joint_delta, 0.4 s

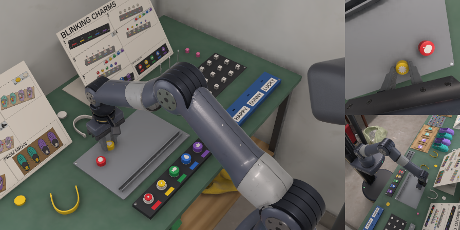R joints 2 65 51 0 64 4, 665 -15 823, -1 0 -100, 9 100 0, 30. Torso joints 490. Base. Camera -52 570 1874, 43 -55 -71, -79 -62 0

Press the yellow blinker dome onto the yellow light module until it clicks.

R500477508500515500490 B500500500
